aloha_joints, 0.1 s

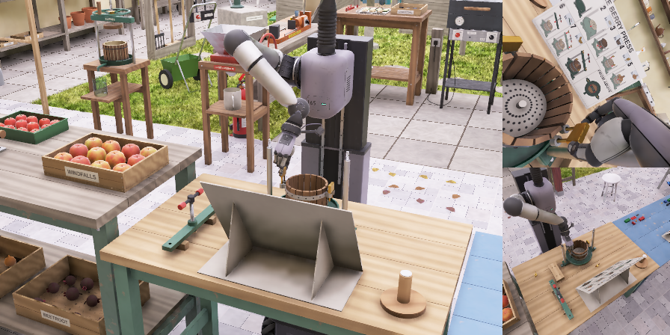R joints 124 16 49 126 66 64 -69, 418 -6 163, -4 -16 -99, 100 1 -4, 17, tips 12 19 104, 13 60 105, 5 38 53, -8 36 47. Torso joints 779. Base. Camera 2022 666 938, -82 -40 -40, -43 90 -2
[2.173, 0.280, 0.851, 2.198, 1.145, 1.119, -1.212, 0.21, 0.012, 0.019, 0.104, 0.013, 0.060, 0.105, 0.005, 0.038, 0.053, -0.008, 0.036, 0.047, 0.779, 0.000, 0.000, 0.000]

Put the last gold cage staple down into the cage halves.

[2.154, 0.273, 0.839, 2.193, 1.120, 1.115, -1.196, 0.02, 0.014, 0.038, 0.098, 0.016, 0.041, 0.100, 0.005, 0.038, 0.053, -0.008, 0.036, 0.047, 0.779, 0.000, 0.000, 0.000]
